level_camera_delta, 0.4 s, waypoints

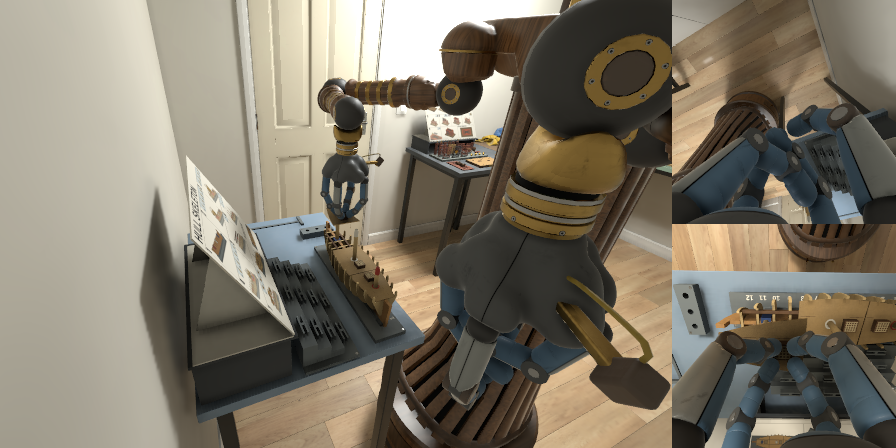R 39 434 860, 0 100 0, -36 0 -93, 17, tips 0 -18 178, 19 0 177, 1 19 178, -21 -1 178. L 161 289 212, 1 100 0, -73 1 -68, 6, tips 0 18 168, -25 0 113, -1 -7 177, 15 0 151. Base. Camera 645, 2 49 87, 100 -4 0

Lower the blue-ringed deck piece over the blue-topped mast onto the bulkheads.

R500509500500499500485t500510495i486500492m499485491r517501490 L500500500500500500498t500498496i499500501m500499499r502500498 B500500500
